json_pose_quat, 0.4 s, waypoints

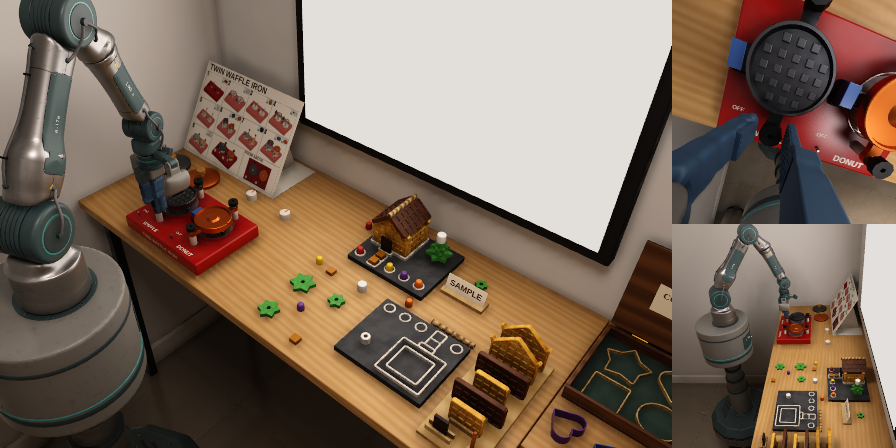R 392 198 103, -1 0 -100, 14 -99 0, 34. Base. Camera -185 -1105 1139, 53 56 -63, 73 -68 0
{"arm": {"position": [0.392, 0.198, 0.103], "rotation": [0.001, 0.998, 0.068, -0.004], "gripper": 0.034}, "base": [0.000, 0.000, 0.000]}

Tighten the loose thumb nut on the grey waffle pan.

{"arm": {"position": [0.392, 0.202, 0.102], "rotation": [0.002, 0.994, 0.107, -0.004], "gripper": 0.010}}
